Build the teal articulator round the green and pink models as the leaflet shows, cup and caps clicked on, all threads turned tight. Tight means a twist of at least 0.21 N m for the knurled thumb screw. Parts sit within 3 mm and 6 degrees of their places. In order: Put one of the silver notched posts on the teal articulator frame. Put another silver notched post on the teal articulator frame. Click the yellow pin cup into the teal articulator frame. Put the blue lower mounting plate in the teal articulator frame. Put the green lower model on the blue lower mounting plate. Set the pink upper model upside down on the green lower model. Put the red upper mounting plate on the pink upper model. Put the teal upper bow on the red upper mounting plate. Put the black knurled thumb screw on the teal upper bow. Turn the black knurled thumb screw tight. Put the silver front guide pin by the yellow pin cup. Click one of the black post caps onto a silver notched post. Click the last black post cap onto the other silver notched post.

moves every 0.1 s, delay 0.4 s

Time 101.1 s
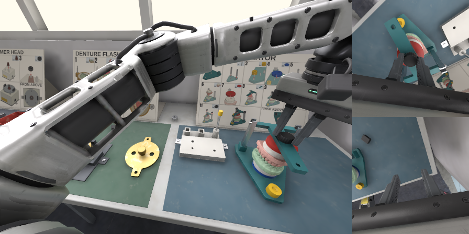C534 R620543282500600500595500470044e623513214 L563548299501600500464500593027e493511309

hold
L500500500
hold
hold
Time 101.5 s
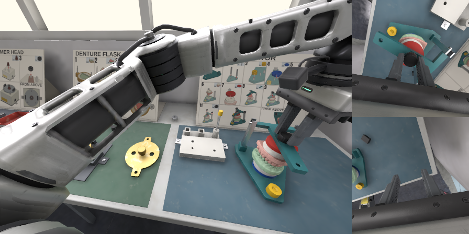C534 R620543282500600500595500470044e623513214 L563548299501600500496500600027e493511310

hold
L500500500500500500511
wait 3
L500500500500498500500
L500500500500488500500
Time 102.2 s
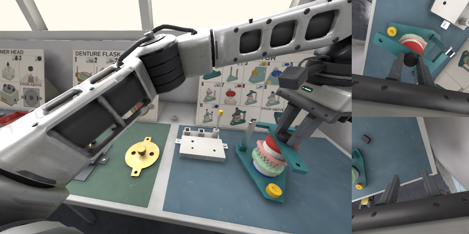C534 R620543282500600500595500470044e623513214 L563548299500600500496500600038e493511309

L500500500500475500500
L500500501500460500500
L500500501500448500500e500492498
L500500500500442500500
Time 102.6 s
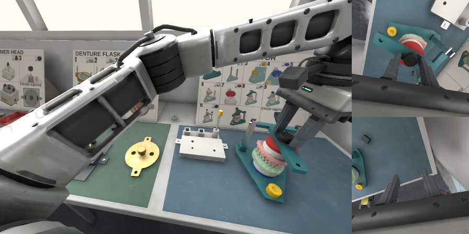C534 R620543282500600500595500470044e623513214 L563548299500600500493500600038e493511309

L500500500500441500500
L500500500500442500500e499494498
L500500500500442500500
L500500500500441500500e499492497
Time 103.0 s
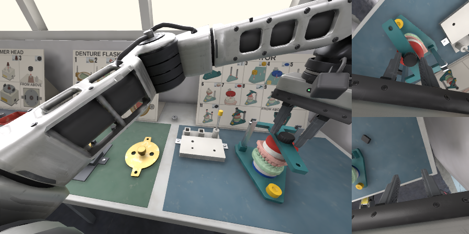C534 R620543282500600500595500470044e623513214 L563548299500600500434500575038e493509309

L500500500500441500500
L500500500500441500500
L500500500499442500500e499492497
L500500500500442500500
